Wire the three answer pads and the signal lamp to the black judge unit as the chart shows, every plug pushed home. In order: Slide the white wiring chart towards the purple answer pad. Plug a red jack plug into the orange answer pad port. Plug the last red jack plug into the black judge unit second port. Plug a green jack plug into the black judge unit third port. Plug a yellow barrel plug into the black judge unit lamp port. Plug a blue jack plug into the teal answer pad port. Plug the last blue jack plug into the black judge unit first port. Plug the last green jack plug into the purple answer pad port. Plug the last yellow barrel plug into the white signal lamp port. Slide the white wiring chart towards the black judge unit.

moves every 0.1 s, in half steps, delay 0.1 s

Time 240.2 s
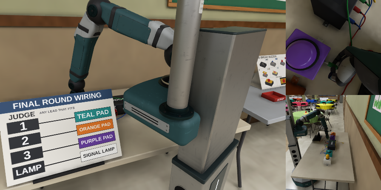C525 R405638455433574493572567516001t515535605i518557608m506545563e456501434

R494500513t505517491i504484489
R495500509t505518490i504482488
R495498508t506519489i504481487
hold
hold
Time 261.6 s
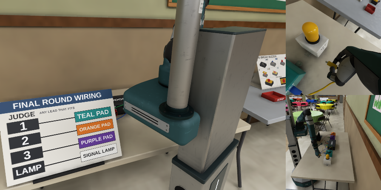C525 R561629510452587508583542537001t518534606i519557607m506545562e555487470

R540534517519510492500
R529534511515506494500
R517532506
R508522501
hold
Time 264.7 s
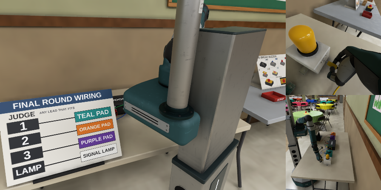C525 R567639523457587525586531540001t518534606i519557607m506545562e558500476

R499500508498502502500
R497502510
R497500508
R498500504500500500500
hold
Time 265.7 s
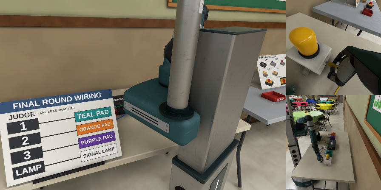C525 R566640524456586525586534538001t517535605i519557607m506545562e558501476

R497500508
R497500512498500502500
R496500514t505516492
R494500515
R494500517
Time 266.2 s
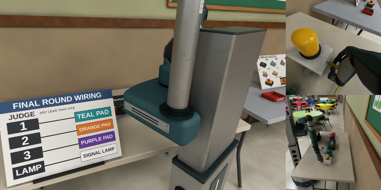C525 R566640525455586524586535537001t516535605i519557607m506545562e557501476

R496500518
hold
hold
R500500504t502512494i502488494
R502500498t501504498i501496498
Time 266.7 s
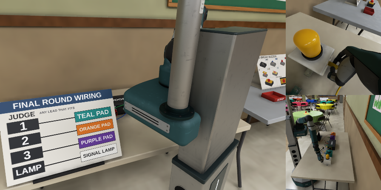C525 R565640527454586524586535537001t517535605i519557606m506545562e557501477

R504500498t500498500i499500500
R502498498500500500500t500496501i498502499
R507490495500502500500t499494501i499505499m500500501
R511478489t500493502i499507500m500499505
R512464483500502500500t500497501i498506501m500498507
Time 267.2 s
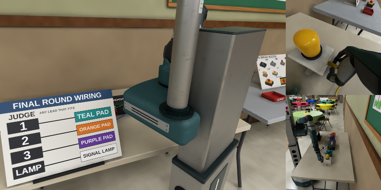C525 R566639526455586525586535537007t517531606i519561607m506545563e557500476

R512454479500504500500t501500500i499503501m500498508
R510454479500504500500m500500506
R510458481500504500500i500499500m500501504
R505474489m500501503
hold
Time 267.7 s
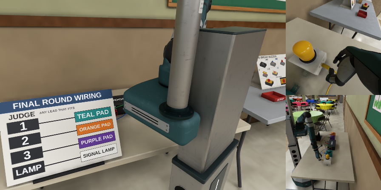C525 R569628521456586527587535534011t517528606i518566607m506543572e558490471

hold
hold
Rt494503506i503492502m499497504
Rm499502509
Rt495502506i503494502m499504510
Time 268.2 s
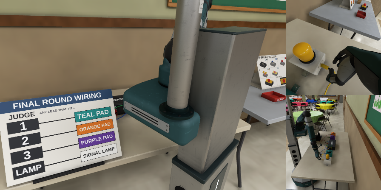C525 R569627521456586527588535534007t515530610i519561609m506542577e558489470

Rt498499505i501499503m499505510
Rt498498505i500501504m500506510
Rt499497504i500502504m500507510
Rt499497504i500503504m500508510
Rt499497503i500504504m500509509
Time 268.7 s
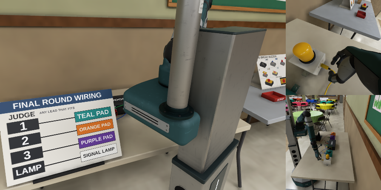C525 R569627521456586527588535534012t510528617i521560614m505551593e558489470

Rt499497503i500504504m500508508
Rt499497502i500504503m499506507
Rt499497502i500504503m499504506
Rt499496502i500505503m500503505
R496498500498498500500t499496502i500504503m500502505
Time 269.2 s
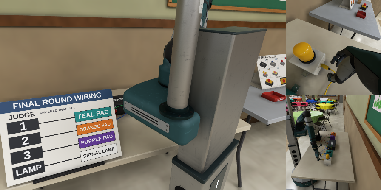C525 R569627521456586527588535534025t509523622i521566620m504561606e558489470

R474488495494494501500i500504503m500502505
R447478492490490503500i500504503m500502505
R421468489485484504500i500505502m500503505
R407462489483478506500i500505502m500503505
R397458486479476506500m500504505
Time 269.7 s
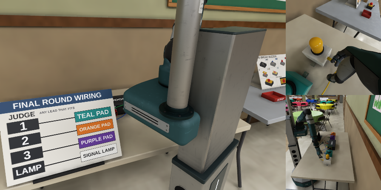C525 R557622518452586516583540539035t508520623i521574625m505565614e552484469

R393456486479474504500m500504504
R391456486479474504500m500504504
R391456488479472504500m500504504
R389458485480472502500m500504504
R390458480480472502500m500504504
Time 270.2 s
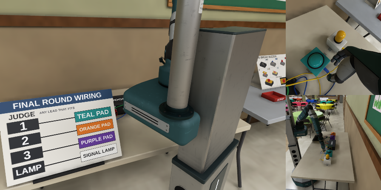C525 R531611514448585489572550549039t508520623i521577626m504572621e537474465

R393458470482472500500m500504503
R395458464486470498500
R398462454488470499500
R401464447490470499500
R404466439492470499500
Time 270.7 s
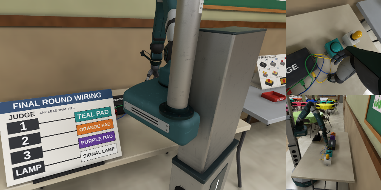C525 R505601504455582465558557558042t508520623i521577626m504576625e522467457

R409466433494470499500
R414468428498468500500
R418470422500468500500
R419472418500466500500
R419472416500466500500
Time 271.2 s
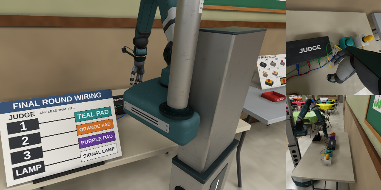C525 R483593485467582452540558571042t508520623i521577626m504576625e512460445

R421472419500464500500
R421472419502464500500
R421472417502462500500
R419470416502462500500
R419470416500464500500
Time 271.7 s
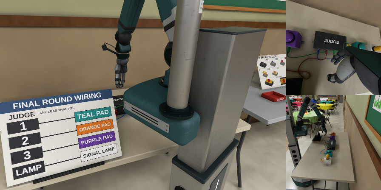C525 R464586464484582445515557581042t508520623i521577626m504576625e506455431

R417472416500464500500
R417472416500464500500
R415472418500464500500
R412472420500466500500
R410472423500468498500
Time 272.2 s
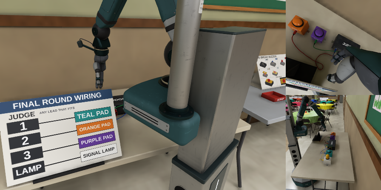C525 R444578444502582443489557581042t508520623i521577626m504576625e501453420

R408474427498470498500
R407474429498472496500
R413476436498476496500
R420478445499480494500
R430482456498486496500
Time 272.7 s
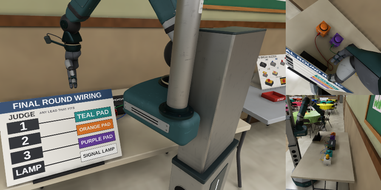C525 R422572426519581444471559575042t508520623i521577626m504576625e491456415

R444486465498490496500
R468492480
R489496493500498500500
hold
hold
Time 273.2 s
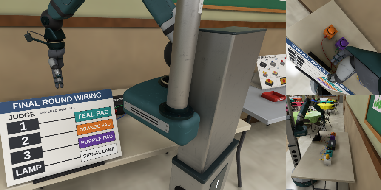C525 R412569420525580445468560573042t508520623i521577626m504576625e484460413

R505516492
R508534483
R513548475
R513554473
R513552473
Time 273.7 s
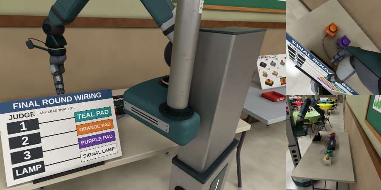C525 R414576417525580445468560573042t508520623i521577626m504576625e482461412

R511546477
R510536481
R508526487
R505514492
R502506496
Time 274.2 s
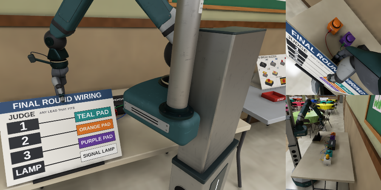C525 R416586412525580445468560573042t508520623i521577626m504576625e478464411

hold
hold
Rt501506501i500493500m500492500
Rt502515501i502492501m499491502
Rt505525496i501482496m500483494
Rt506528493i500482495m500483493
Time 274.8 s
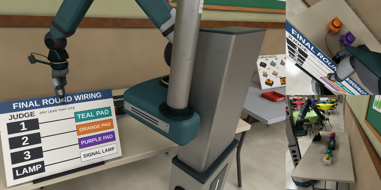C525 R417587411524580445468560573031t509525624i522571626m504571626e478464410

Rt506527491i499483494m501484492
Rt506524490i498484492m501485491
Rt507526487i498484492m501485490
Rt508528484
hold
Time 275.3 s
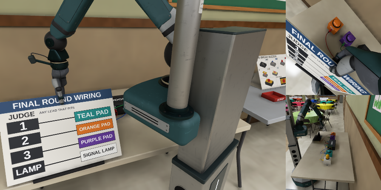C525 R417586411524580445468560573000t513544622i521557622m505557620e478464410

Rt508529483
hold
Ri500486493
R502498502
R509488507500502500500
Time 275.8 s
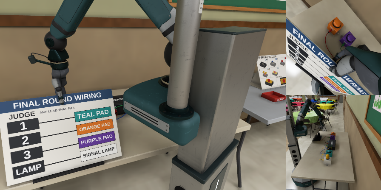C525 R417586411524580445468560573000t513544622i522556622m501557620e478464410

R521478512
R540480521500500500500
R553490528500496498500
R559496533
R559498531500496498500
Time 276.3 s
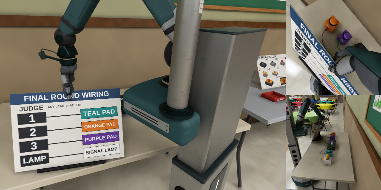C525 R425583416525580445467560573000t516544622i524558622m501554618e484460412

R561498531
R561498531
R561498531500498498500
R561500531
R561500531
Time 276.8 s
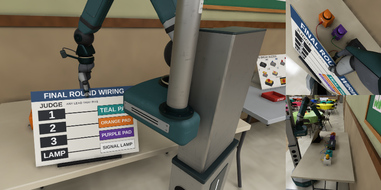C525 R441583424526580446466560572000t516544622i524557622m502554618e492456414

R559498531
R559498531500502500500
R559498533
R558498535500502498500
R556498537
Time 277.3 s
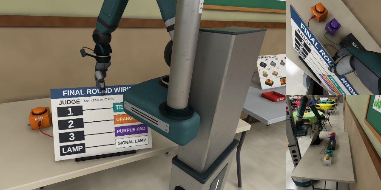C525 R456583432525580445467560573000t516544622i524557622m502554618e501452416

R556500539
R554500540498500498500
R552498542
R551498544
R549498544
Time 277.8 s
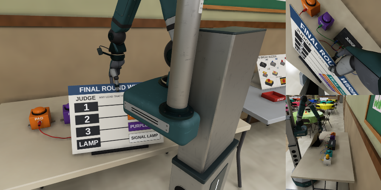C525 R471583442525579445468561573000t516544622i524557622m502554618e508451419

R547498546
R543500549500500500500
R540500553
R538498557
R536498556
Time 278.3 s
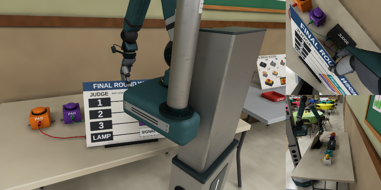C525 R482583455525579445468561573000t516544622i524557622m502554618e512451424

R532500558
R529500560500498500500
R528500557
R526504551500496500500
R520510538
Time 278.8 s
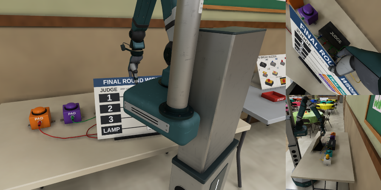C525 R491584470525579445467561572000t516544622i524557622m502554618e514453431

R511516523
R505512511
hold
hold
hold
R502498498
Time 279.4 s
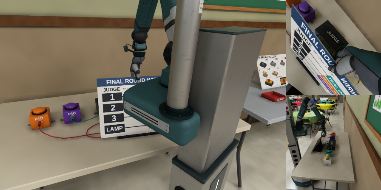C525 R493586474526579445466561572000t517544622i524557622m502554618e514455436

R502494498498496500500
R504494500498490500500
R502494500500486500500
R502496500500482500500
R504498498500480500500
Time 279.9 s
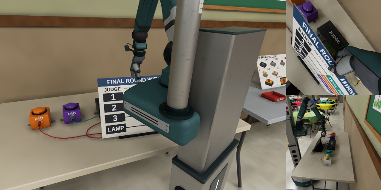C525 R494585474530579447461561569000t517544622i524558622m502554618e514455436

R504502500500480500500
R504504500500480500500
R502506500500484500500
R502508500500488500500
R502508500
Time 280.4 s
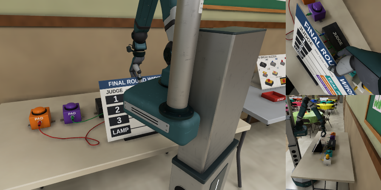C525 R495586474538579452451561562000t517544622i524558622m502553617e514455436

hold
hold
Rt499511494i499500498m498507503
Rt495484501i500508499m498510501
Rt495480502i497509499m500512502
Rt496475503i497508499m501512502
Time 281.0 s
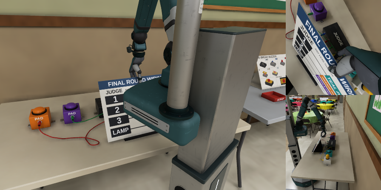C525 R495586474539579453449561561007t516539622i524562621m501559618e513455437

R500502500t496476500i498515502m501515504
Rt497488500i500514503m501517505
Rt497496500i500508503m502511504
R500500500t499501500i500503502
Ri500502502
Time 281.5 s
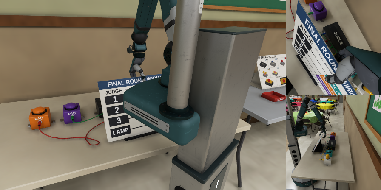C525 R495587474539579453450561561050t510514624i521579624m503580624e513456437

Rm501500501
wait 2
R497482510i500499500
R492462519
R487442529
R486428533
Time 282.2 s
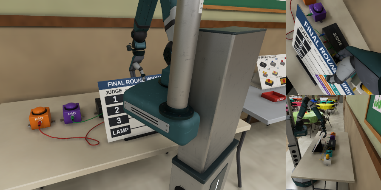C525 R494583476539579453450561561050t510515624i521580625m504580625e514455436

R489418527
R492414517
R497416508
R500420502
R500432500
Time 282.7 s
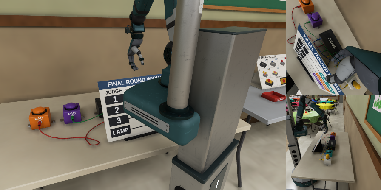C525 R492563482539579453449561561050t510515624i521580625m504580625e518451426

R500448500
R500470500
hold
hold
hold
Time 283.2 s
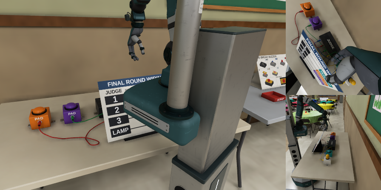C525 R492551482539579453449561561050t510515624i521580625m504580625e521449421

hold
hold
hold
hold
hold
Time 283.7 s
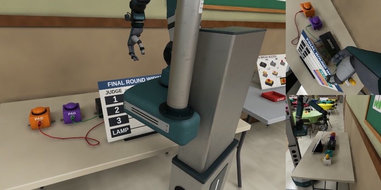C525 R492552482539579453450561561050t510515624i521580625m504580625e521449421

hold
hold
hold
hold
hold
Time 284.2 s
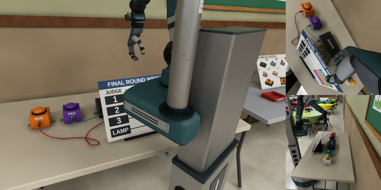C525 R492552482539579453450561561050t510515624i521580625m504580625e521449421

done
